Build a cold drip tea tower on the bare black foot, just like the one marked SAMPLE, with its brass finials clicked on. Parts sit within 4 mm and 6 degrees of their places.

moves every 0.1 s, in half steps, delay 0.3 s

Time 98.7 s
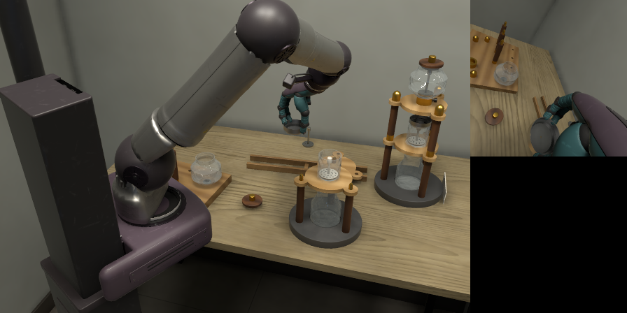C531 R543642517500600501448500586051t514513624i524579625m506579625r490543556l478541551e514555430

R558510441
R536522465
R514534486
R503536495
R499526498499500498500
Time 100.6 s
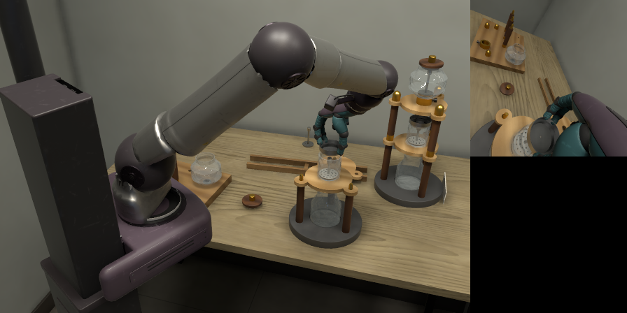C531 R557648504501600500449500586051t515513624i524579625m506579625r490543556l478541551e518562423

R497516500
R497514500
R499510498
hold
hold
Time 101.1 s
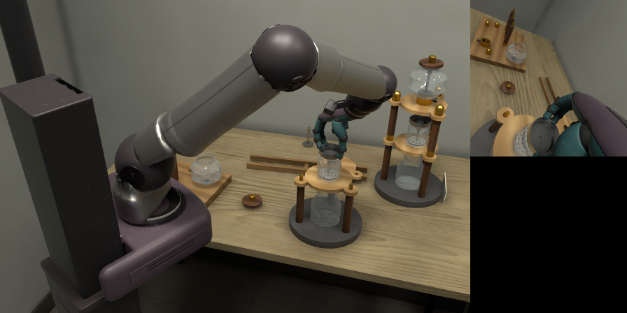C531 R557652504501600500449500586051t515513624i524579625m506579625r490543556l478541551e520563423

Rt501514499i499493500m500493499
Rt500505500i500498500m500498500
Rt500499500i500501500m500501500
Rt500497500i500503500m500503500
Rt500495500i500505500m500505500
Rt500492500i500509500m500509500r500498503l500500503
Rt500495500i500506500m500507500r500499503l500499503
R497498500t500498500m500503500r500498507l501498506
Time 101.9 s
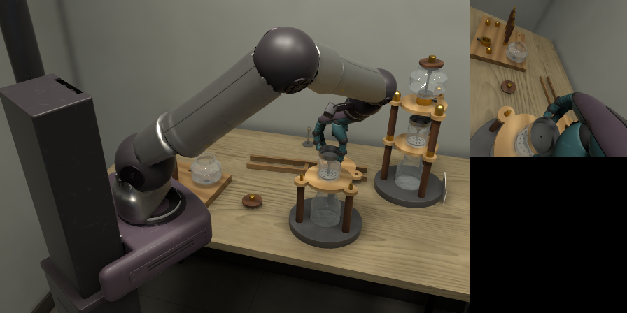C531 R557653504501600500449500586058t515509624i524582626m506582625r490543556l478541551e520563423

R497494500r500500504l501499504
R497474500r500500504l500500503
R496450501t500506500i500495500m500494500r500499504l500499503
R488436505t500512500i500489500m500488500r500499503
R472438510501496502500t500511500i500489500m500488500
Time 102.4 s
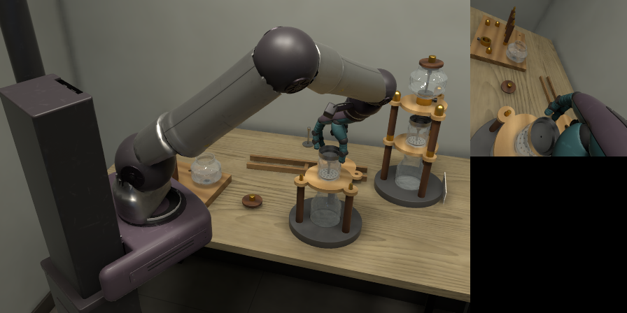C531 R557651504501600500449500586068t515505624i524588626m506588625r490541564l478540557e519563423

R441450520500494500500t500510500i500494500m500495500
R410462533500490500500t500503500i500495500m500496500
R385476544500486500500t500503500
R376484549500484500500t500501500
R372492550501482502500t500508499i499496499m500495499r500500499l501501499
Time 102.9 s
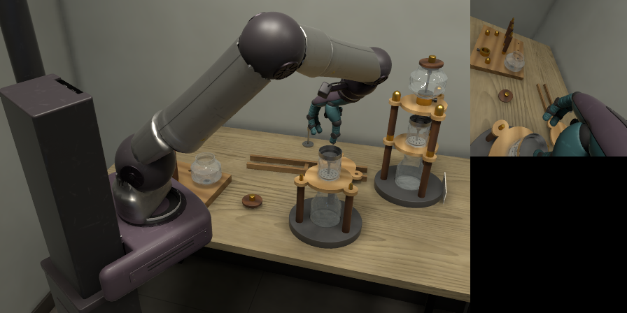C531 R546639508501600500446500584042t515518625i524575626m506575626r490540566l478539559e512556424

R372496550500480500500t500501500i500499500m500499500r500500501l501500500
R372500550501480502500r500500501
R374504548500478500500
R374508548501478502500
R372510547500478500500
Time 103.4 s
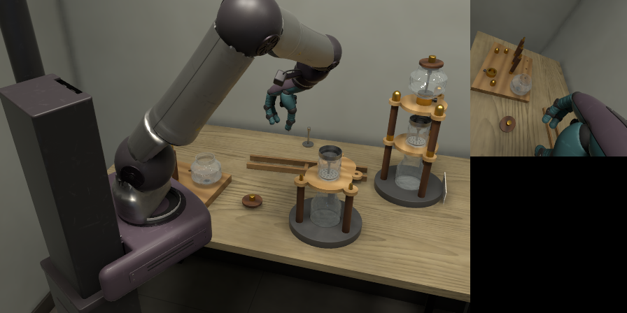C531 R519638519501600501434500575037t515521624i524573626m506573625r490540566l479539559e505549428

R374512548501478502500
R374516548500478500500
R375520547500478500500
R375524547500480500500
R377528546501480502500
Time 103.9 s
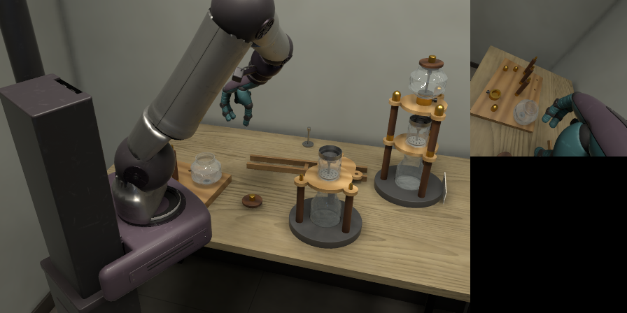C531 R494641529500600500424500565037t515520625i524573626m506573625r490540567l479539560e504547438

R377532546501480502500
R379540546501482502500
R384548545501484502500
R394562539501486502500
R410574533502488499500
